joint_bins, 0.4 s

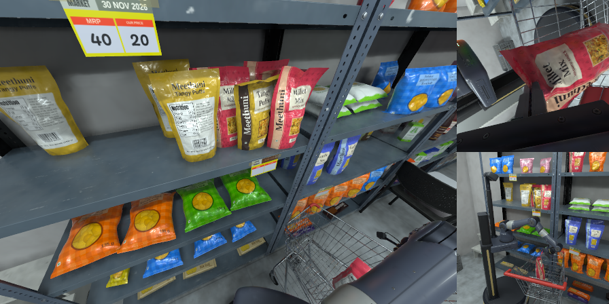R joints 52 79 46 -1 107 -90, 325 -345 872, -49 62 -62, 38 -49 -79, 2. Torso joints 574. Base. Head 13 38. Camera 26 171 1614, 77 18 -61, 23 -97 0

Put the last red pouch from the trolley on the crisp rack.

128 73 156 128 130 128 0 128 128 128 128 128 128
